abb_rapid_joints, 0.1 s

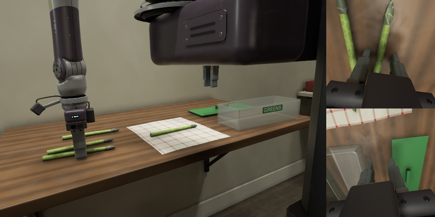R joints 1 36 19 105 0 19 -92, 432 -195 150, 1 0 -100, 100 0 1, 30. L joints 24 47 40 89 1 4 -124, 362 324 15, 0 0 -100, -99 15 0, 42. Torso joints 864. Base. Camera -251 383 250, 86 -45 -22, -47 -88 -4
T_ROB_R: MoveAbsJ [1.0,36.4,18.7,105.4,0.3,18.8,-91.6], vmax, fine, tool0;
T_ROB_R: g_MoveTo 29.8;
T_ROB_L: MoveAbsJ [24.2,47.4,40.1,88.5,1.0,4.2,-123.7], vmax, fine, tool0;
T_ROB_L: g_MoveTo 42.5;
Set_torso [863.5];
Set_base [0.0,0.0,0.0];

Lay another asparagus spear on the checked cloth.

T_ROB_L: MoveAbsJ [24.4,46.8,41.0,88.3,4.3,3.8,-127.2], vmax, fine, tool0;
T_ROB_L: g_MoveTo 10.5;
Set_base [-0.1,0.1,0.0];
